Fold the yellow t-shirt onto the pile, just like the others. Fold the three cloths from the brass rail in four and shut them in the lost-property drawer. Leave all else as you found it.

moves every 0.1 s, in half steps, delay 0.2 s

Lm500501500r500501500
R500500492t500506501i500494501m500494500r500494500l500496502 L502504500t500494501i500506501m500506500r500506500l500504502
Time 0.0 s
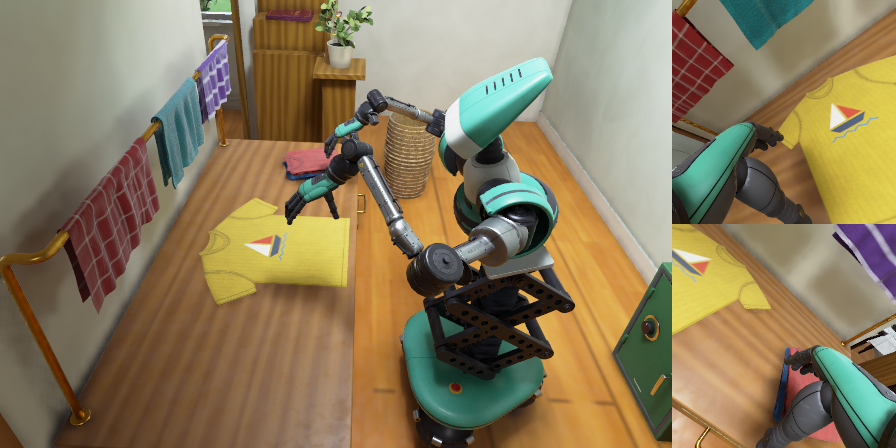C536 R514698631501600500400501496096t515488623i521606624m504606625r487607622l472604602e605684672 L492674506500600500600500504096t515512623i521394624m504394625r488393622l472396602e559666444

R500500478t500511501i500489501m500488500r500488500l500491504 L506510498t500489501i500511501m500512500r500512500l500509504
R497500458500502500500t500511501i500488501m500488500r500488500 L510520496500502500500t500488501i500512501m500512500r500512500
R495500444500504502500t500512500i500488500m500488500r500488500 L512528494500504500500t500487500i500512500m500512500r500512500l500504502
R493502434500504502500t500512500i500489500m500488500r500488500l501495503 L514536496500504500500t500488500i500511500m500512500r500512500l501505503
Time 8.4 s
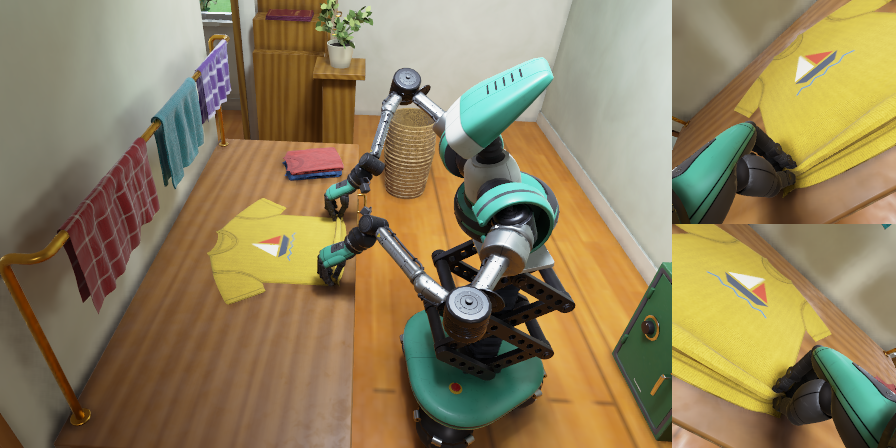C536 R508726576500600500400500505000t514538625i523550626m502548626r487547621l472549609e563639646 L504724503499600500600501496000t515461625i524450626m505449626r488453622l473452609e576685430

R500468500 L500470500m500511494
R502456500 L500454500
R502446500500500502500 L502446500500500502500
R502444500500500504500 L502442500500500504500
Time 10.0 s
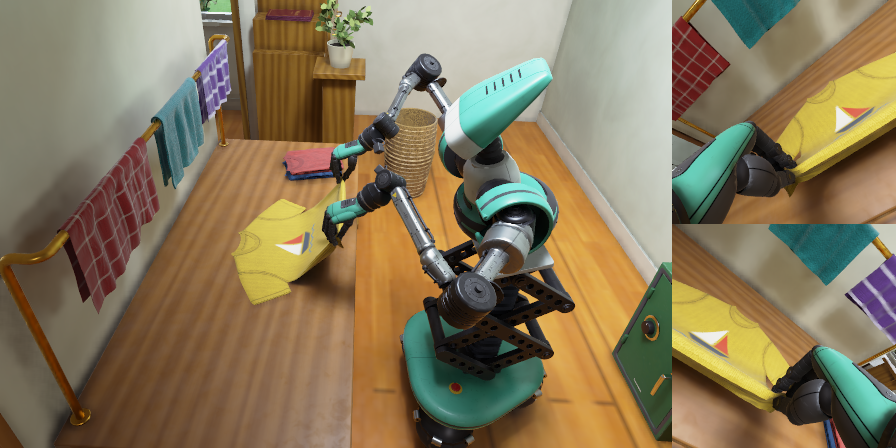C536 R510689576486599501401486505000t514538625i523550626m502548626r487547621l472549609e579629651 L507687503487599500599513495000t514461625i524450626m504449626r488453622l473452609e574673430

R500498500
hold
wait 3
R502490500500500502500 L500488500500500502500
R504478500500500504500e504502506 L502476500500500504500
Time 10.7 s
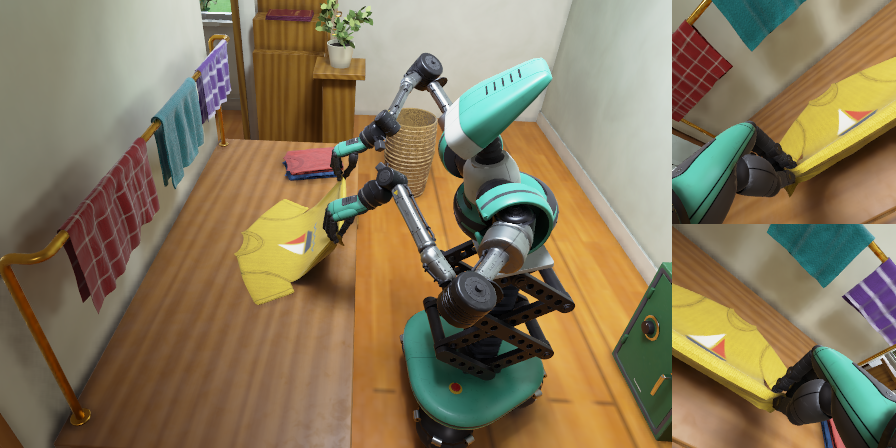C536 R511688576486599501401486505000t514538625i523550626m502548626r487547621l472549609e579628651 L507686503486599500599514495000t514461625i524450626m504449626r488453622l473452609e574673430

R506462500500500508500 L504462500500500508500
R506454500500500510500 L506452500500500510500
R508444500500500510500 L508446500500500510500
R510442500500500510500 L510442500500500510500
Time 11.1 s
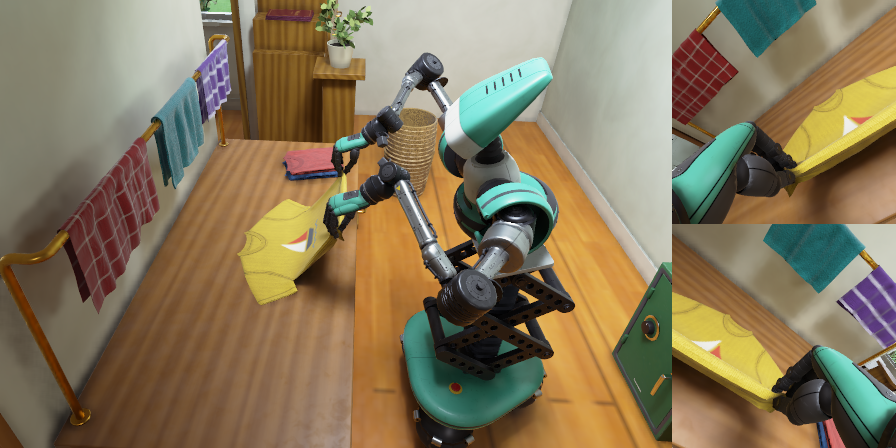C536 R511681576482598501402481505000t514538625i523550626m502548626r487547621l472549609e581628652 L508680503482598500598518495000t514461625i524450626m504449626r488453622l473452609e574671430

R512440500500500510500 L510440500500500510500
R512440500500500512500 L510440500500500512500
R512440500500500512500 L512440500500500512500e500478500
R512440500500500510500 L514440500502500512500e502476500
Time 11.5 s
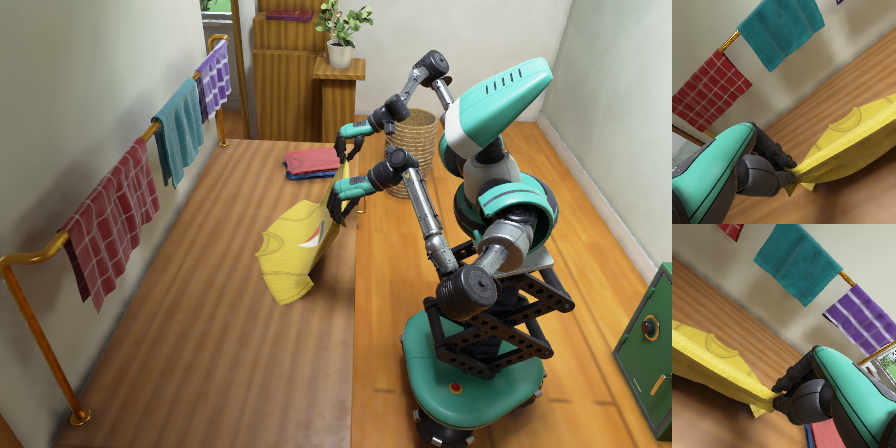C536 R513669576474597501403474505000t514538625i523550626m502548626r487547621l472549609e586625653 L509668503475597501597525496000t514461625i524450626m504449626r488453622l473452609e573668431

R514442500500500510500 L512440500502500510500e500478500
R514440500500500512500 L512442498500500510500
R514442500500500512500 L514442500500500510500
R514440500500500510500 L514440500500500512500
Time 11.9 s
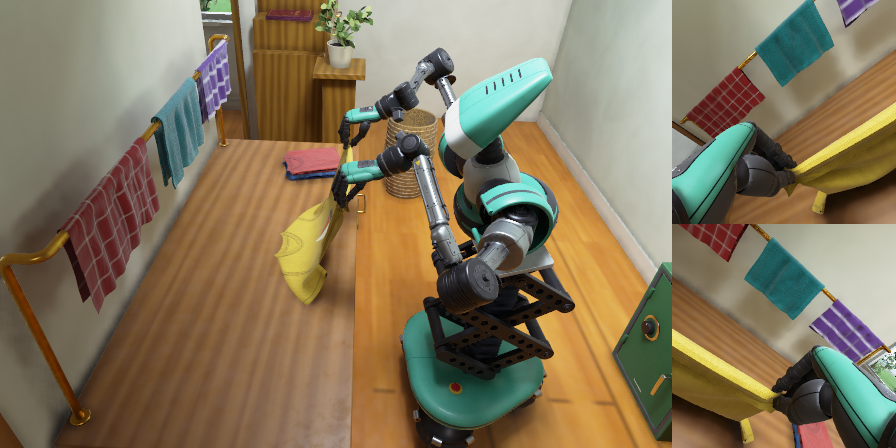C536 R515657576467594502406467504000t514538625i523550626m502548626r487547621l472549609e590624653 L512656502467594502594533496000t514461625i524450626m504449626r488453622l473452609e573663431

R516440500500500512500 L514440500500500514500
R516438500502500514500e512492500 L514438498500500514500
R518438500502500514500 L516436500500500514500
R518438500500500512500 L516436500500500514500
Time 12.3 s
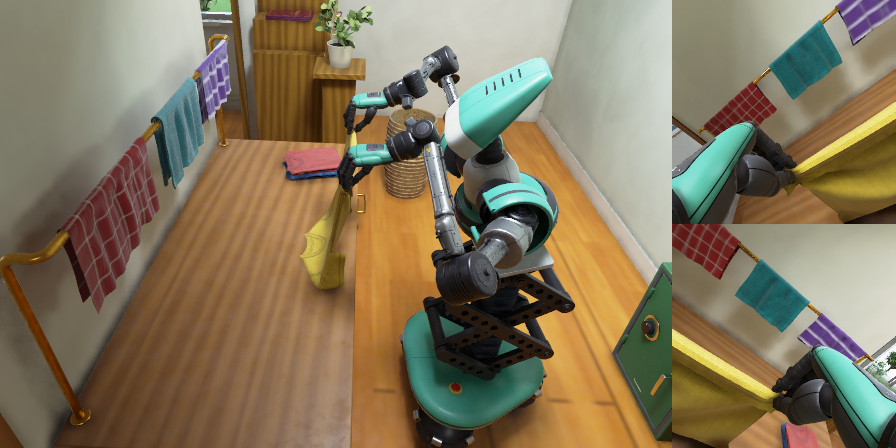C536 R518645576459591502409458504000t514538625i523550626m502548626r487547621l472549609e593622653 L514643502459591502591541496000t514461625i524450626m504449626r488453622l473452609e572659432

R520440500500500512500 L518440500500500514500
R522442498500500514500 L520442498500500512500
R524448498500500514500 L524448500500500512500
R528456500500500512500 L528454500500500512500
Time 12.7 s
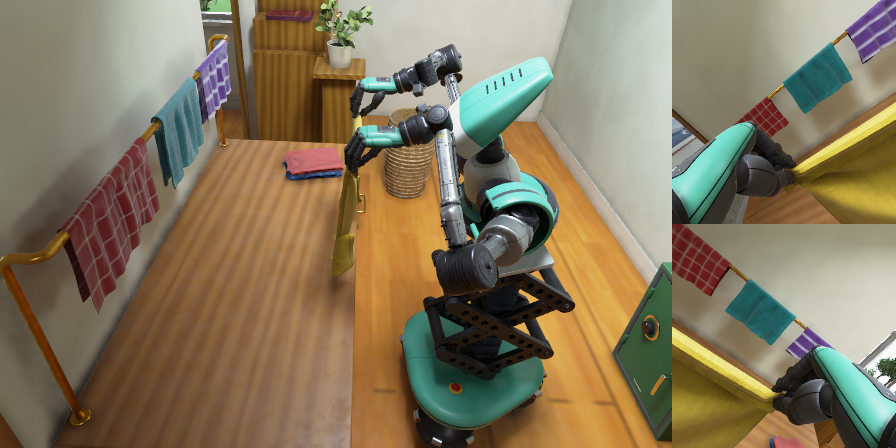C536 R521632576450587502413450504000t514538625i523550626m502548626r487547621l472549609e597620653 L517631502451587502587549496000t514461625i524450626m504449626r488453622l473452609e572654434

R534464500500500510500 L536464499500500512500
R540472499500500508500 L540472499500500508500
R538482497500500506500 L538482497500500506500
R532488498 L530488498e514488494
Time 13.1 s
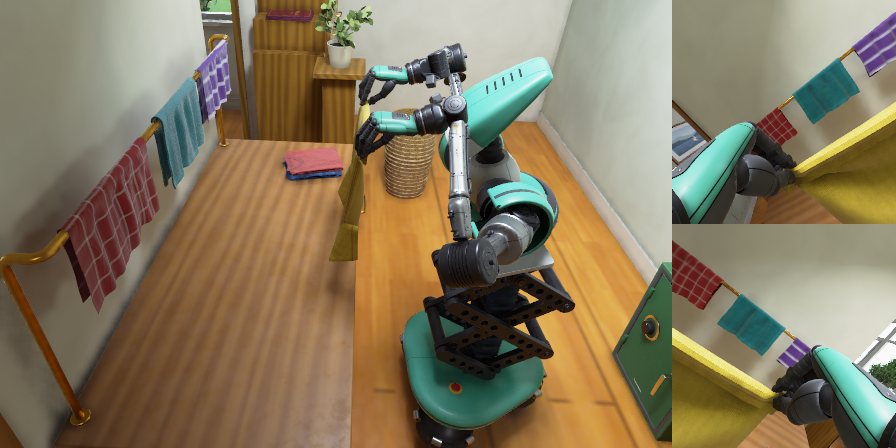C536 R527625576444583503417444504000t514538625i523550626m502548626r487547621l472549609e601619653 L524623502444583502583556496000t514461625i524450626m504449626r488453622l473452609e573651434

R518494500e502502502 L518494500e510492496
hold
hold
hold
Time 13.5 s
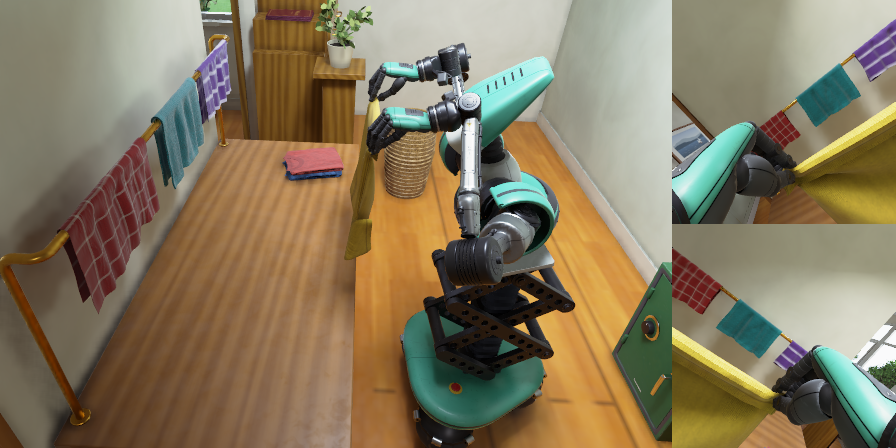C536 R532623575443582503418443504000t514538625i523550626m502548626r487547621l472549609e602619653 L528621502443582502582557496000t514461625i524450626m504449626r488453622l473452609e574650433

hold
hold
R502498500 L502498500
L502498500
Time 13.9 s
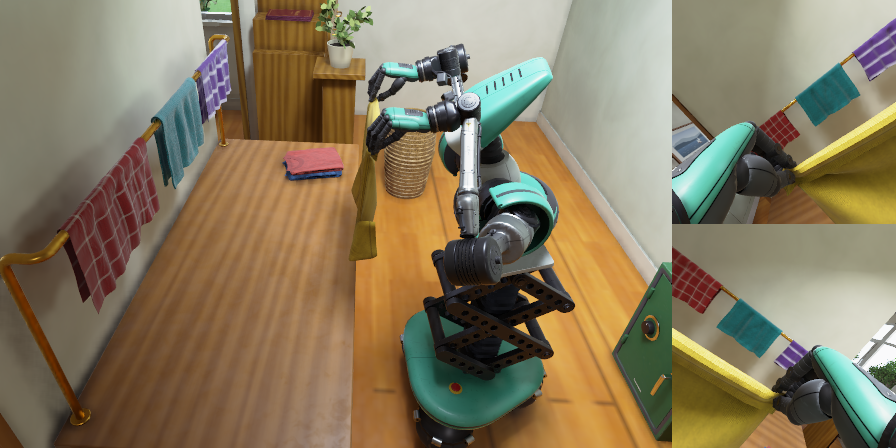C536 R532623575443582503418443504000t514538625i523550626m502548626r487547621l472549609e602619653 L528621502443582502582557496000t514461625i524450626m504449626r488453622l473452609e574650433

hold
R502498500
hold
hold
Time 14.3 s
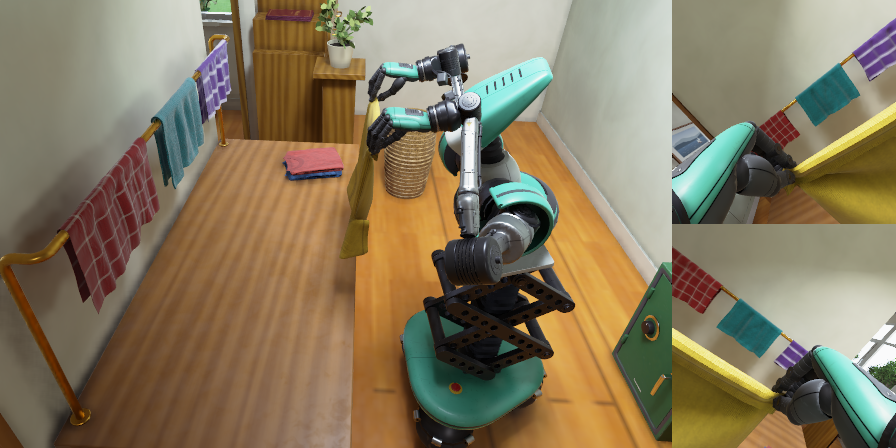C536 R532623575443582503418443504000t514538625i523550626m502548626r487547621l472549609e602619653 L528621502443582502582557496000t514461625i524450626m504449626r488453622l473452609e574650433

hold
hold
hold
hold
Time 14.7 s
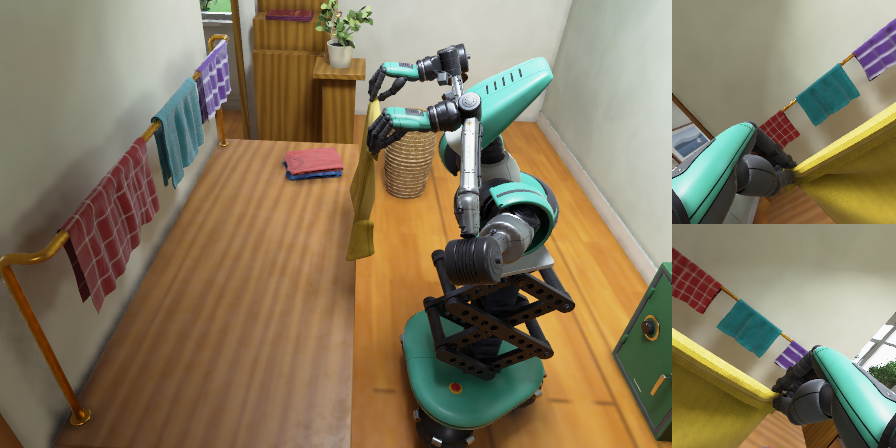C536 R532623575443582503418443504000t514538625i523550626m502548626r487547621l472549609e602619653 L528621502443582502582557496000t514461625i524450626m504449626r488453622l473452609e574650433

hold
hold
hold
hold
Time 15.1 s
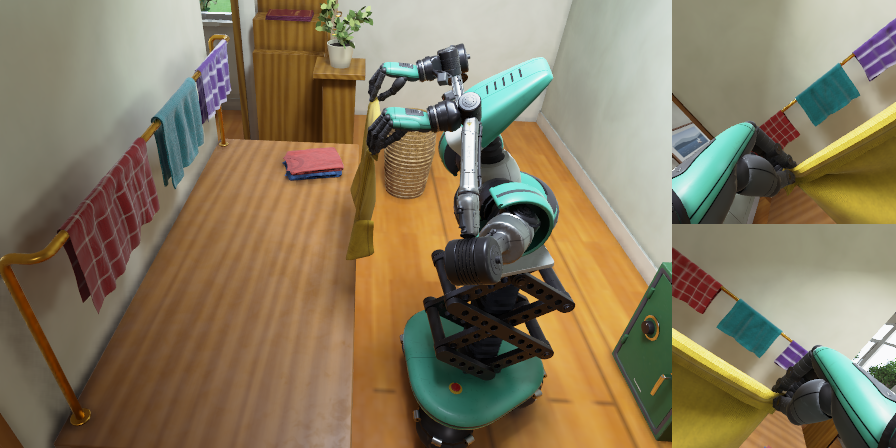C536 R532623575443582503418443504000t514538625i523550626m502548626r487547621l472549609e602619653 L528621502443582502582557496000t514461625i524450626m504449626r488453622l473452609e574650433

hold
hold
hold
hold
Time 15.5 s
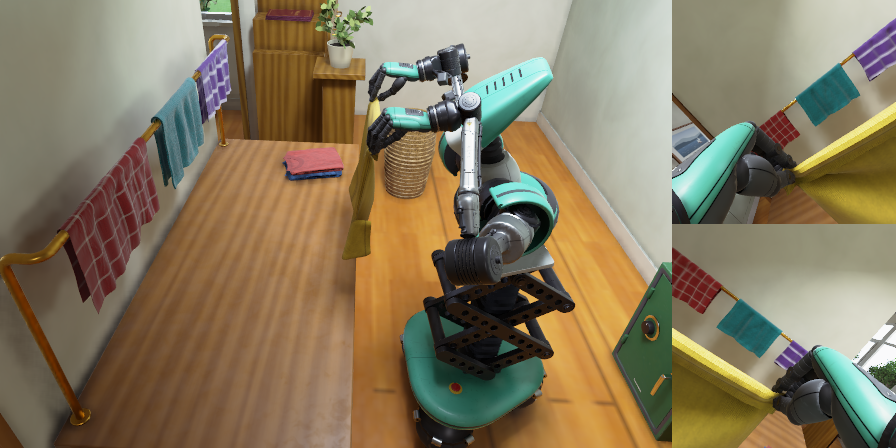C536 R532623575443582503418443504000t514538625i523550626m502548626r487547621l472549609e602619653 L528621502443582502582557496000t514461625i524450626m504449626r488453622l473452609e574650433

hold
hold
hold
hold
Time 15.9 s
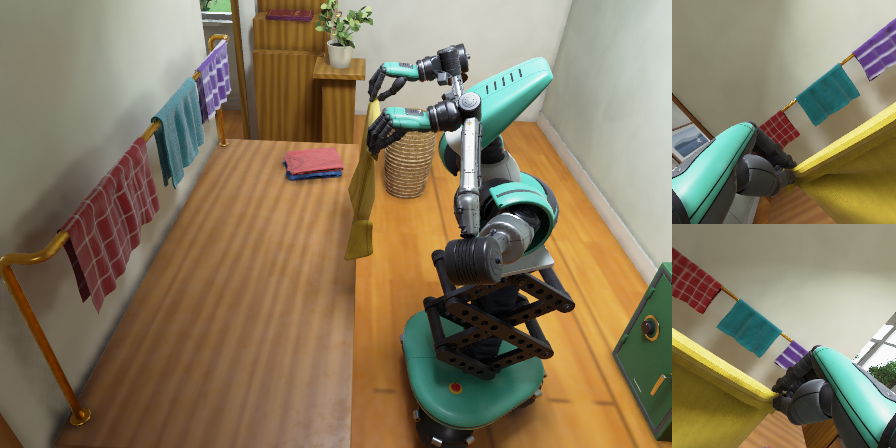C536 R532623575443582503418443504000t514538625i523550626m502548626r487547621l472549609e602619653 L528621502443582502582557496000t514461625i524450626m504449626r488453622l473452609e574650433

hold
hold
hold
hold
hold
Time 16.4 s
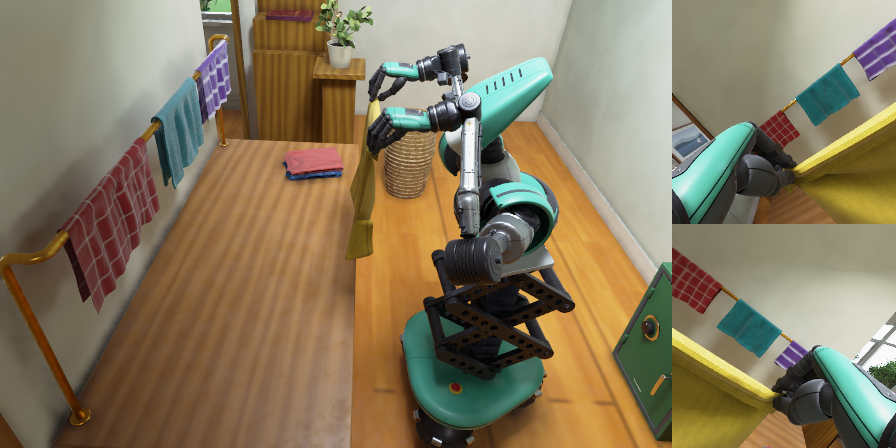C536 R532623575443582503418443504000t514538625i523550626m502548626r487547621l472549609e602619653 L528621502443582502582557496000t514461625i524450626m504449626r488453622l473452609e574650433

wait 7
R500510500500500498500 L500510500500500498500
R500522500500500496500 L500522500500500496500
R500536500500500492500 L500536498500500492500
R500546500500500490500 L502544498500500490500
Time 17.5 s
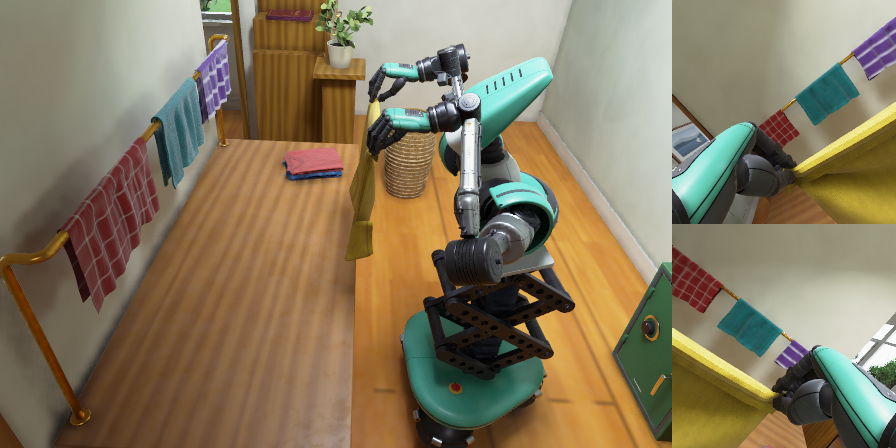C536 R532625575444583503417444504000t514538625i523550626m502548626r487547621l472549609e602620654 L528623502444583502583556496000t514461625i524450626m504449626r488453622l473452609e575651433

R500554500500500488500 L502552500500500488500
R500558500500500486500 L500558500500500486500
R500558500500500486500 L500560502500500486500
R500558500500500486500e484512504 L500558500500500486500
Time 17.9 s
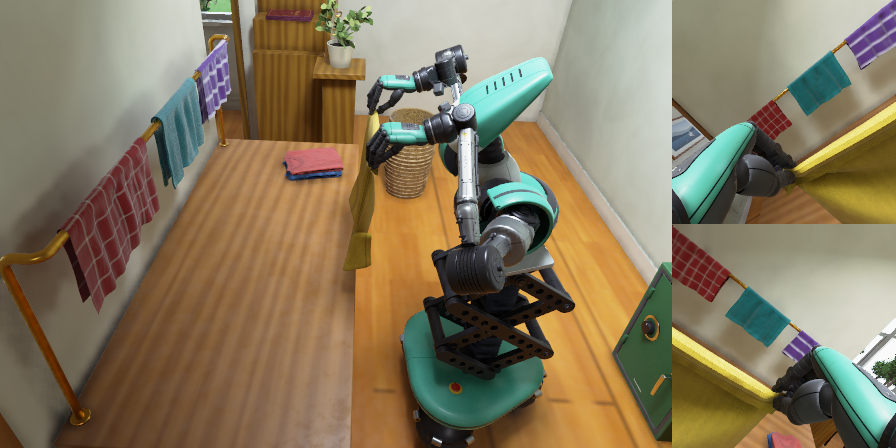C536 R532636575451587502413451504000t514538625i523550626m502548626r487547621l472549609e601621655 L529634502451587502587549496000t514461625i524450626m504449626r488453622l473452609e576655430

R500556500500500486500 L502554500500500486500
R500552500500500488500 L502552500500500486500
R500540500500500490500 L500540500500500490500e510512492
R500530500500500492500 L500530500500500494500e514504492
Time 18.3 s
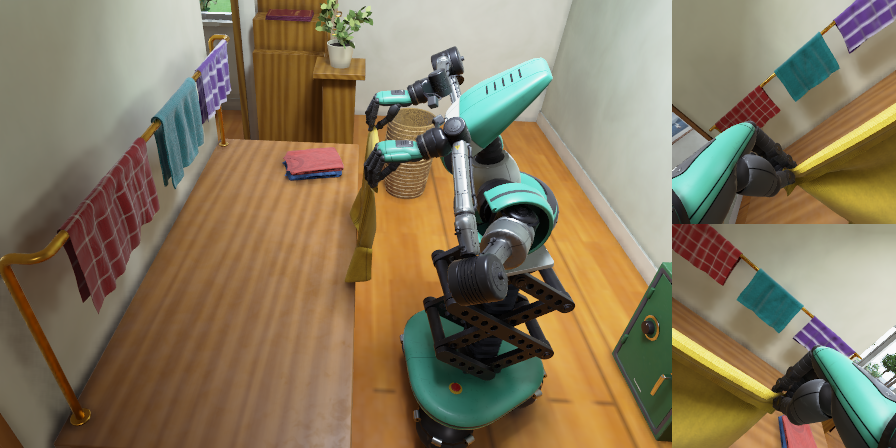C536 R532647575459591502409459504000t514538625i523550626m502548626r487547621l472549609e598623656 L529646502460591502591540496000t514461625i524450626m504449626r488453622l473452609e577659429

R500514500 L502516500500500496500e506504496
R500504500 Le500502500
hold
hold
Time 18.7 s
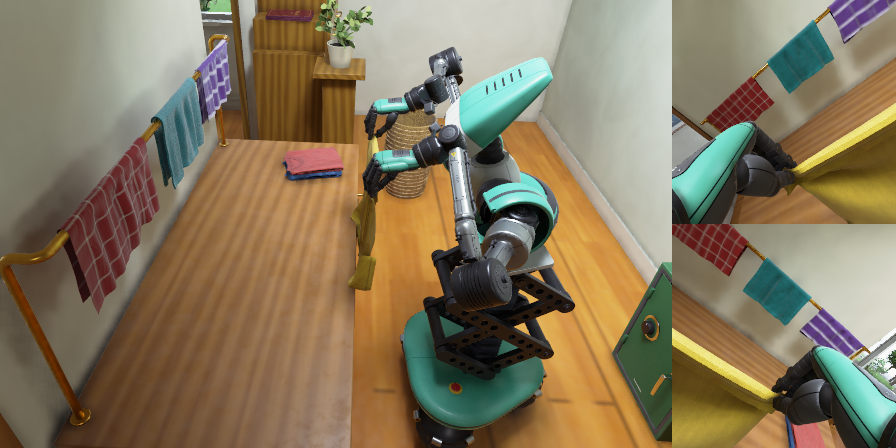C536 R532651575463593502407462504000t514538625i523550626m502548626r487547621l472549609e597623656 L529650502463593502593537496000t514461625i524450626m504449626r488453622l473452609e579660428

hold
hold
hold
L498500500
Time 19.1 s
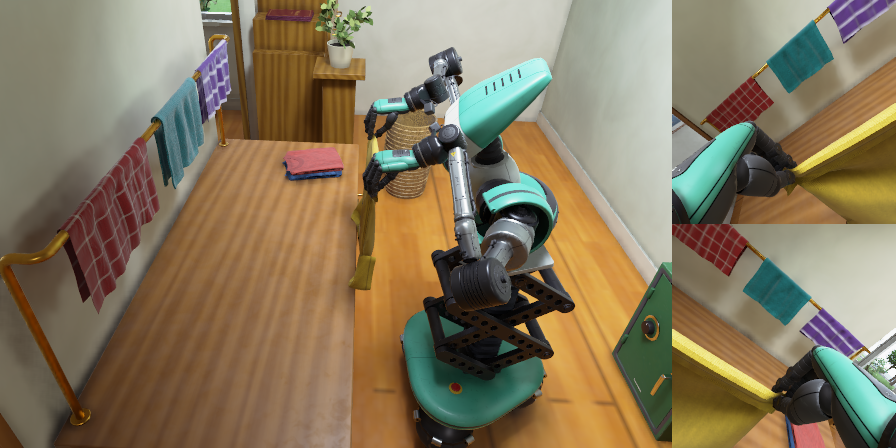C536 R532651575463593502407463504000t514538625i523550626m502548626r487547621l472549609e597624656 L529650502463593502593537496000t514461625i524450626m504449626r488453622l473452609e579660428

hold
hold
hold
hold
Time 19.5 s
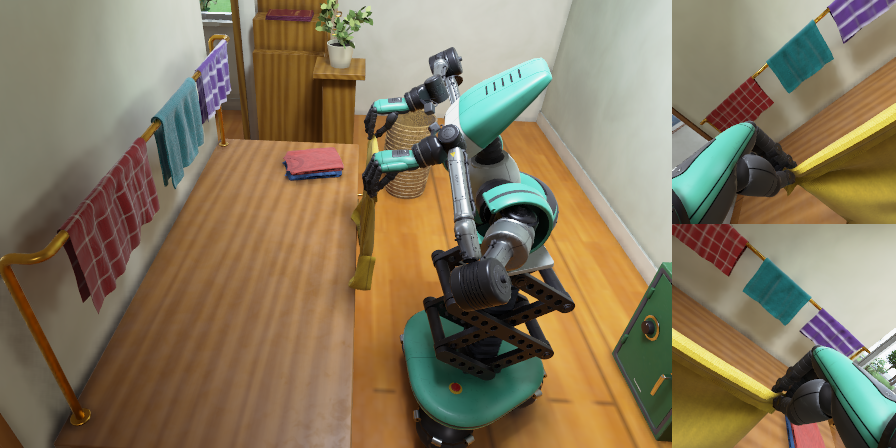C536 R532651575463593502407463504000t514538625i523550626m502548626r487547621l472549609e597624656 L529650502463593502593537496000t514461625i524450626m504449626r488453622l473452609e579660428

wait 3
B503500500
B510500500
B519500500
B527500500
B533500500
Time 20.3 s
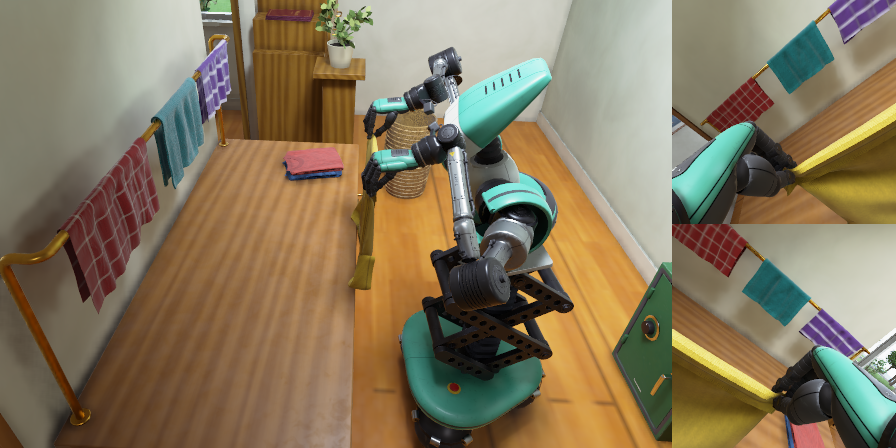C536 R530651575462593502408462504000t514538625i523550626m502548626r487547621l472549609e594624656 L526649502462593502592538496000t514461625i524450626m504449626r488453622l473452609e575660427

B537500500
B538500500
B535500500
B531500501
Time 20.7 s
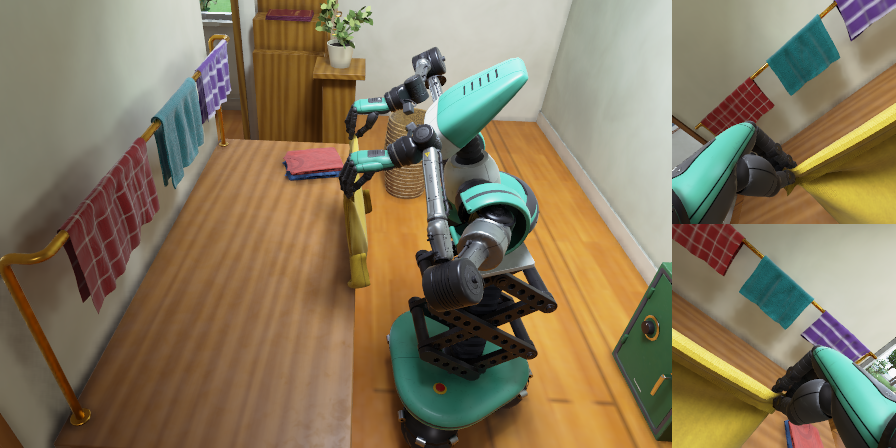C536 R514651575463593502407463504000t514538625i523550626m502548626r487547621l472549609e579624655 L511650501463593502593537496000t514461625i524450626m504449626r488453622l473452609e561660427

B524500501
B516500500
hold
hold
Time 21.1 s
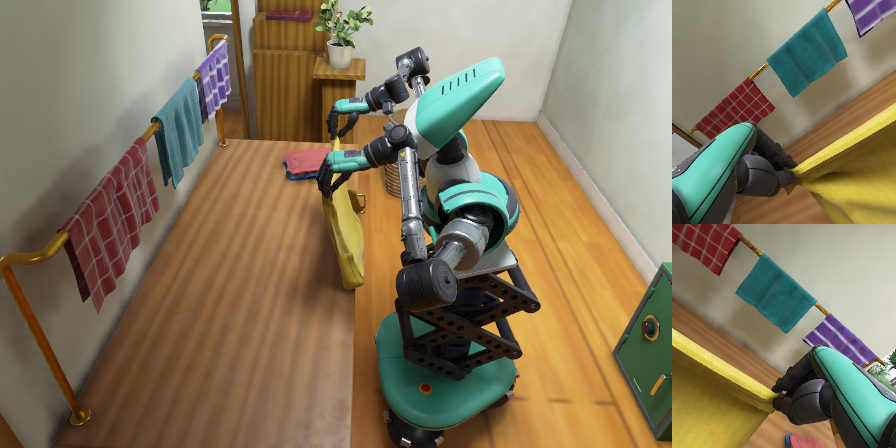C536 R503652574463593502407463504000t514538625i523550626m502548626r487547621l472549609e569624655 L500650501463593502593537496000t514461625i524450626m504449626r488453622l473452609e550660427

hold
hold
hold
hold
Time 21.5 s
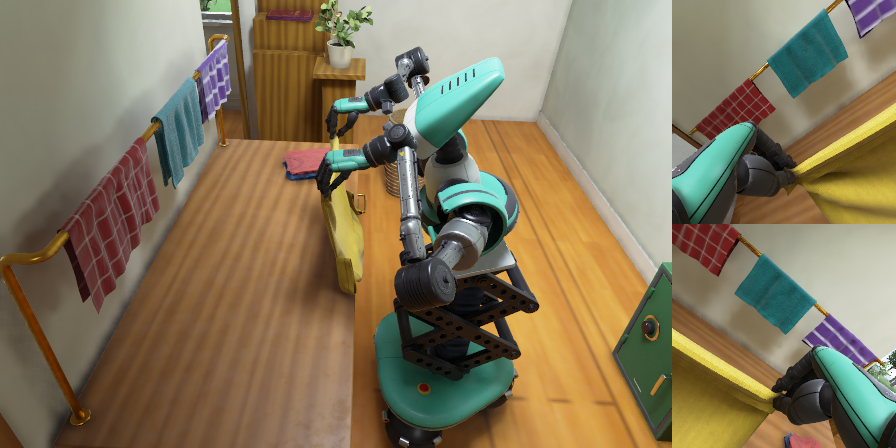C536 R504651574462593502407462504000t514538625i523550626m502548626r487547621l472549609e569624655 L501650501463593502593538496000t514461625i524450626m504449626r488453622l473452609e550660427

hold
hold
hold
hold
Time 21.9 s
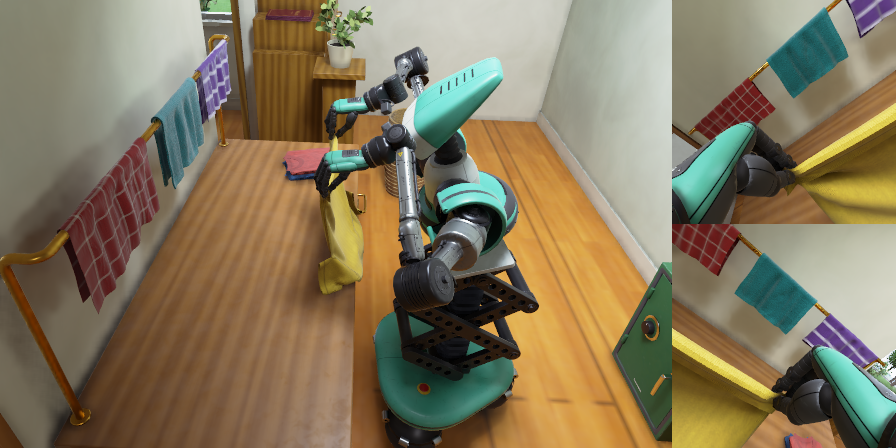C536 R504651574463593502407463504000t514538625i523550626m502548626r487547621l472549609e569624655 L500650501463593502593537496000t514461625i524450626m504449626r488453622l473452609e550660427

hold
L500500500
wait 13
R492506502 L492506500
R482512502500500498500 L482512502500500498500
R468522504 L470520504
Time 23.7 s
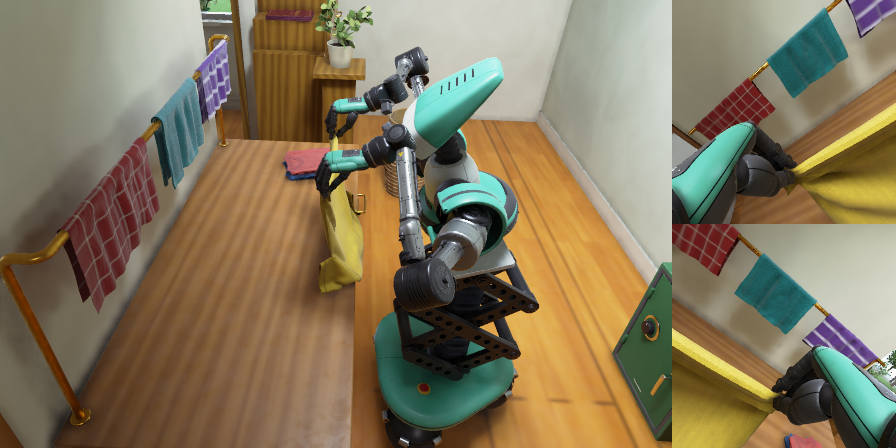C536 R504651574463593502407462504000t514538625i523550626m502548626r487547621l472549609e568624655 L500650501463593502593537496000t514461625i524450626m504449626r488453622l473452609e550660427

R460526505500500498500 L460526505500500498500
R456532507500500498500 L456532505500500498500
R454534505500500496500 L454534505500500498500
R452534507 L452536507500500496500
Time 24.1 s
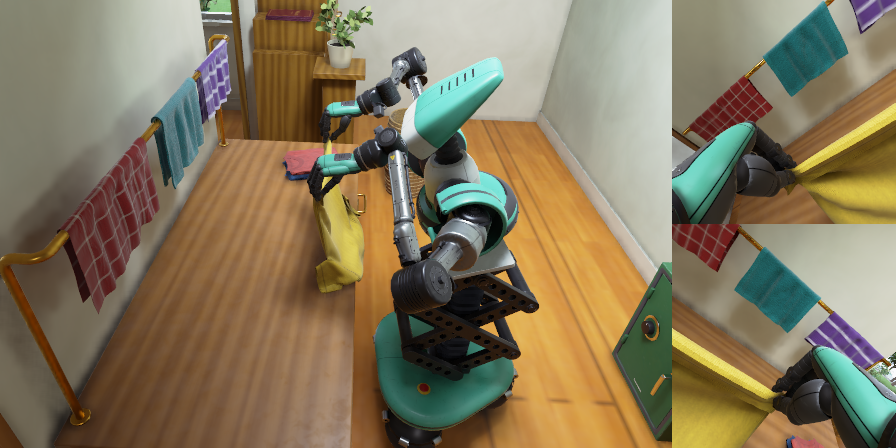C536 R497656575464593502407464504000t514538625i523550626m502548626r487547621l472549609e565625655 L493655501464593502593536496000t514461625i524450626m504449626r488453622l473452609e548663427

R450534505500500498500 L452536507
R452536505500500498500 L452534505500500498500
R454536505500500498500 L454536505500500498500
R454536507500500498500e472512496 L454536505500500498500
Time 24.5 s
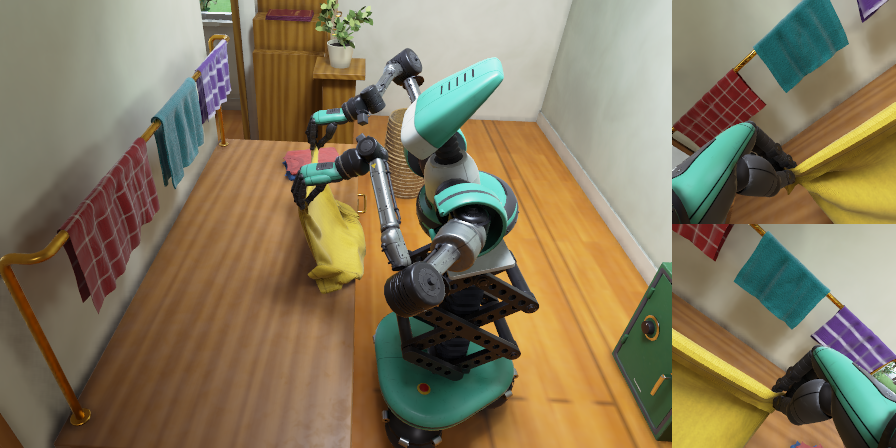C536 R487663576466594502406466504000t514538625i523550626m502548626r487547621l472549609e560626653 L484662503467594502594533496000t514461625i524450626m504449626r488453622l473452609e545667429

R454536507500500496500 L454538505500500498500
R452536507 L454536503500500498500
R454536503498500498500 L456538505500500496500
R454538503498500498500 L456538503
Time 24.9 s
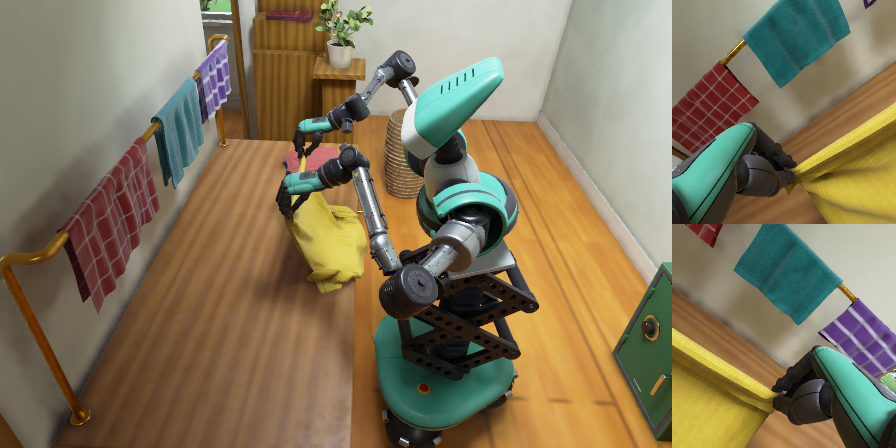C536 R478671577469595502405469504000t514538625i523550626m502548626r487547621l472549609e555628652 L474670504469595502595531495000t514461625i524450626m504449626r488453622l473452609e542670431

R456538503500500498500 L456538503500500498500e488510510
R456538505500500498500 L456538503500500498500e488508510
R456538505500500498500 L456538503500500498500
R456538503500500498500 L456538503500500498500
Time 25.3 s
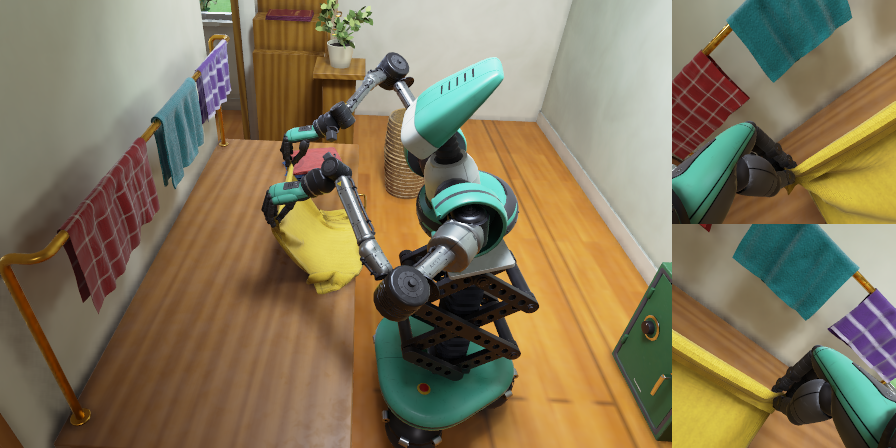C536 R469679578471596502404471505000t514538625i523550626m502548626r487547621l472549609e549629650 L465678504471596502596529495000t514461625i524450626m504449626r488453622l473452609e540673433

R456540503500500496500 L456540503500500498500
R458540503 L458542503500500498500
R458542503500500498500 L460542503500500498500
R460542503500500498500 L460544503500500498500
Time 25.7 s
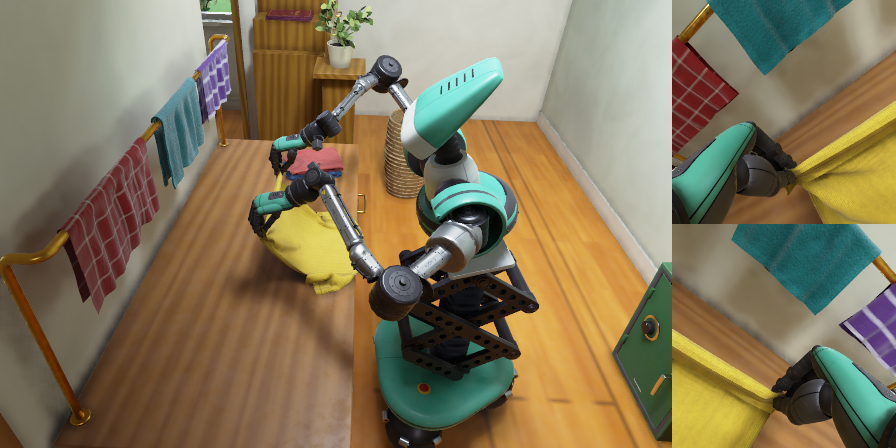C536 R459687579473596501404473505000t514538625i523550626m502548626r487547621l472549609e543631647 L456686505473596501596527495000t514461625i524450626m504449626r488453622l473452609e537676436

R460544503 L460544501500500498500
R460544501500500498500 L462544501500500498500
R460544501e468532490 L462544501500500498500
R460542503500500498500e468542496 L460544501500500498500
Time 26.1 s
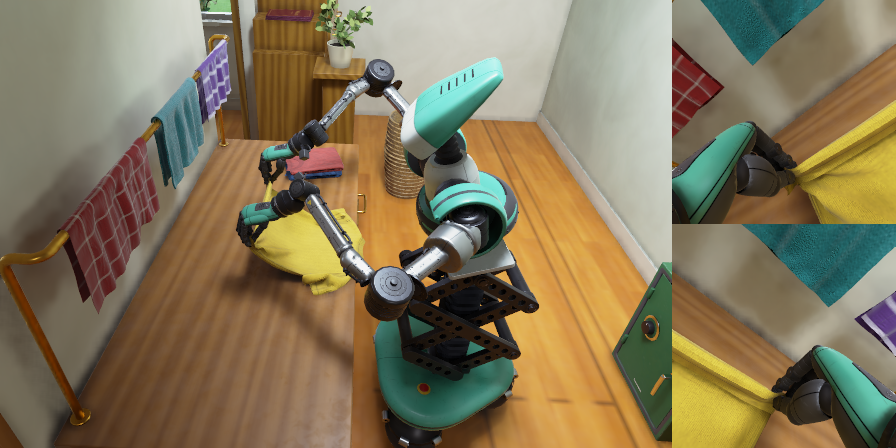C536 R451696579475597502403475505000t514538625i523550626m502548626r487547621l472549609e537633643 L447695506475597501597525495000t514461625i524450626m504449626r488453622l473452609e534680440

R458544505498500496500e468538490 L458544503500500498500
R456540503e470526480 L458540503500500498500
R458540501500500498500e470530480 L460540503500500498500
R458538501500500498500e470540484 L458540501500500498500
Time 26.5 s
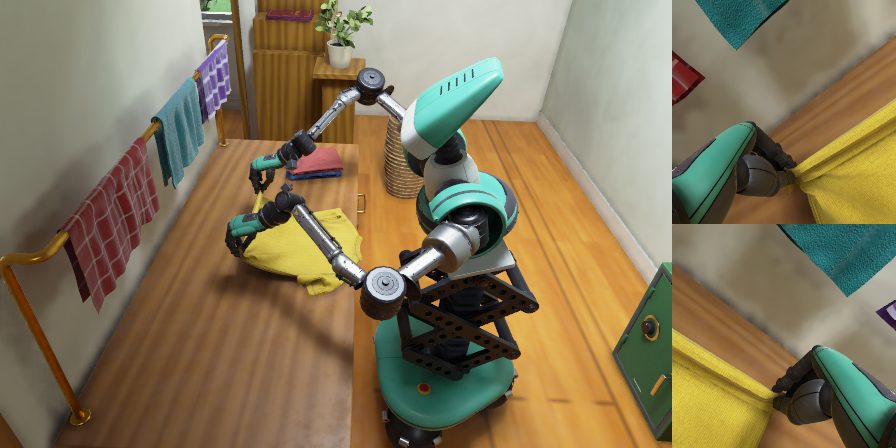C536 R443706580478598501403478505000t514538625i523550626m502548626r487547621l472549609e530640641 L439704506477597501597523495000t514461625i524450626m504449626r488453622l473452609e531682444

R454536503500500498500e472536482 L454536501500500498500
R452534503500500498500e474528478 L452534503500500496500
R452530501500500498500 L452530503
R454528503500500498500 L454528501500498498500
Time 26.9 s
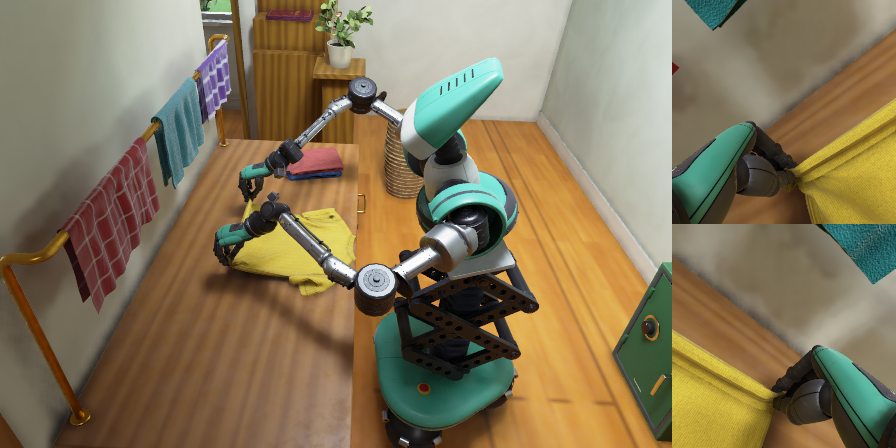C536 R433714580480598501402480505000t514538625i523550626m502548626r487547621l472549609e525647637 L430712506480598501598520495000t514461625i524450626m504449626r488453622l473452609e527684450

R456524503500500498500e478534478 L456526501
R462518501500500498500e482546488 L464518501498500498500
R472514502e486550496 L474512502
R486508502 L486504500500500500500
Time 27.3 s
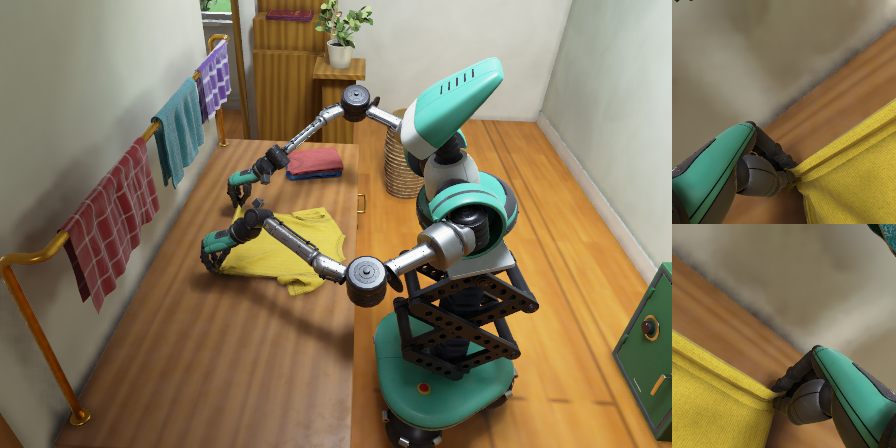C536 R424719580482598501402482504000t514538625i523550626m502548626r487547621l472549609e520654632 L421718507482598501598518496000t514461625i524450626m504449626r488453622l473452609e523685458

L496502500
hold
hold
hold
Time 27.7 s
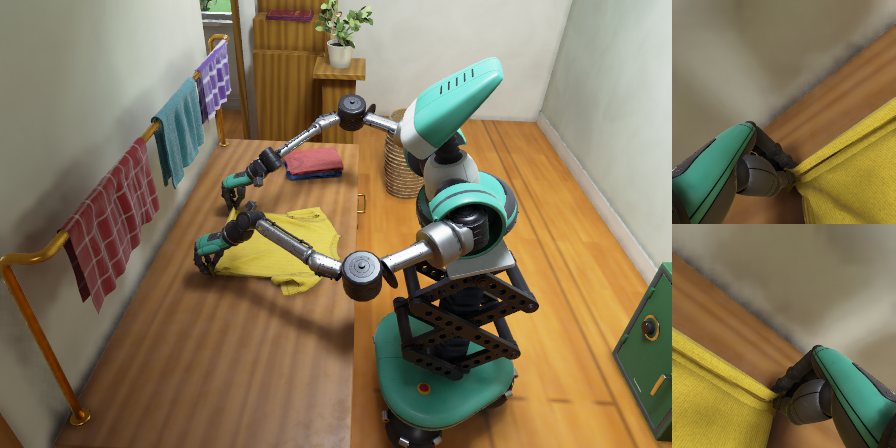C536 R421721581482598501402482504000t514538625i523550626m502548626r487547621l472549609e519658632 L418719507483598501598517495000t514461625i524450626m504449626r488453622l473452609e522685459

hold
Rt504525489i497486494m502494497r500503501l499503501 Lt504472487i496513494m500506496r499497500l499496501
R500498500t502505497i499503500m501509500r498512502l498513502 Lt502493496i497497500m499492500r499484501l497485502
Rt501484499i499523501m500524501r499524502l499525501 L498498500t501516499i498479500m500479499r499476501l499474501
R498498500t500477500i498526500m501526500r499526500l501525499 L498500500500500502500t501523500i500478500m500476499r500476500l500476499
